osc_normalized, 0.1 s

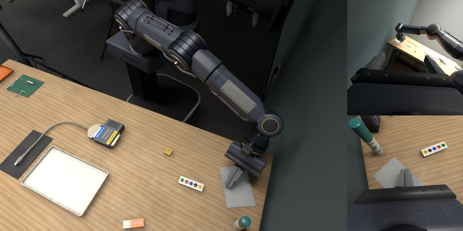R 667 -482 23, -4 -68 -73, -100 6 0, 1. L 394 99 198, 43 -90 -7, -84 -42 33, 110. Camera 650 -744 695, -34 45 -82, 82 58 -2

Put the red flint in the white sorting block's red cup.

[-0.070, -0.043, 0.022, -0.002, -0.001, 0.064, 0.99, 0.000, 0.000, 0.000, 0.000, 0.000, 0.000, -1.00]
